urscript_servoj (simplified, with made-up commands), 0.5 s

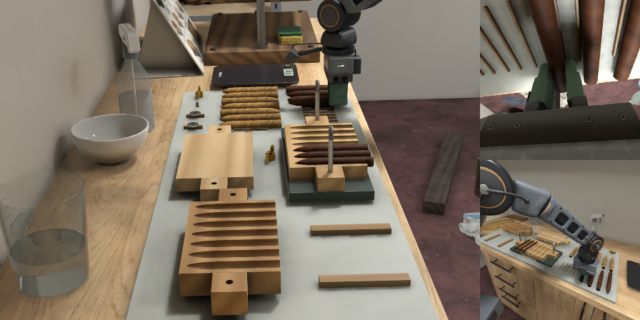R joints 59 35 92 0 53 -40, 315 -429 39, 0 0 -100, -33 -95 0, 17. Torso joints 512. Base. Camera 988 962 557, -28 -88 -40, -95 32 -3
servoj([1.0336, 0.6116, 1.6098, 0.0010, 0.9203, -0.7022])
rq_move(209)
set_torso([0.512])
set_base([0.000, 0.000, 0.0000])

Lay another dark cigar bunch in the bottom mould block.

servoj([0.9216, 0.3725, 1.7042, -0.0001, 1.0639, -0.5894])
rq_move(215)
set_base([0.000, 0.000, 0.0001])
